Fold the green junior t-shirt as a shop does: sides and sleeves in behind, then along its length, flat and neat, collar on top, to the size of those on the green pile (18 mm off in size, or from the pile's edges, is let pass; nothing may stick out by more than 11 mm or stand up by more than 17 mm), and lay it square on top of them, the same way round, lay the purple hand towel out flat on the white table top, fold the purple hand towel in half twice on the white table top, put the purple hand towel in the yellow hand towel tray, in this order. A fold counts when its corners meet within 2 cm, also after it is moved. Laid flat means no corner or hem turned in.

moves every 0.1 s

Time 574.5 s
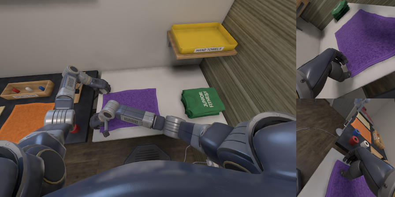C560 R429664297498600500401498490029t515525625i521569626m504569625r488569621l472572610e530619284 L420663359501600502401501489029t515475624i521431625m504431625r487431621l473429609e411604286 E494560

L502503495e495498500
L501501497499500499500
hold
hold
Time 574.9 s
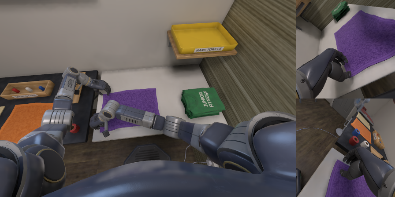C560 R429664297499600500401498490029t515525625i521569626m504569625r488569621l472572610e530619284 L420664358502600500401502489029t515475624i521431625m504431625r487431621l473429609e410603286 E494560

hold
R501502499 L501502498
R501506499 L501506498
R501509499 L502509499
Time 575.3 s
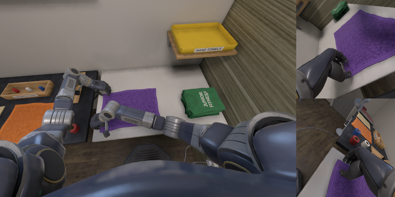C560 R429666297499600500401498490029t515525625i521569626m504569625r488569621l472572610e530620284 L420666357502600500401502489029t515475624i521431625m504431625r487431621l473429609e411603286 E494560

R501511499 L502509499
R501511499 L501510499
R500511498 L501510499
R501510498 L501508499
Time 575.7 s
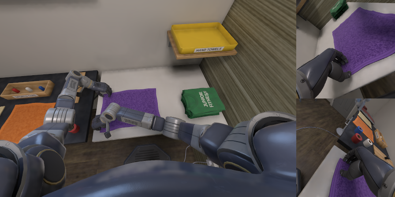C560 R428671296499600500401499490029t515525625i521569626m504569625r488569621l472572610e530620283 L420671357502600500401502489029t515475624i521431625m504431625r487431621l473429609e412603287 E494560

R501507499 L501506499
L501503499
R501502499
Ri499500500
hold
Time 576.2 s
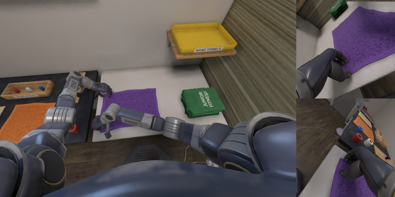C559 R428672297498600500401498490029t515524625i521569626m504569625r488569621l472572610e529620283 L420672358502600500401502489029t515475624i521431625m504431625r487431621l473429609e412603288 E494560

Rt500505500i500495500m500496500r500496500l500496500 Lt500496500i500503500m500504500r500504500l500504500
Rt500506500i500494500m500495500r500495500l500495500 Ll500505500
R502502500i500494500m500495500l500495500 Lt500496500i500504500m500504500r500505500l500505500
Rt500506500i500493500m500495500r500495500l500494500 L501502498t500496500i500504500m500504500r500505500l500505500
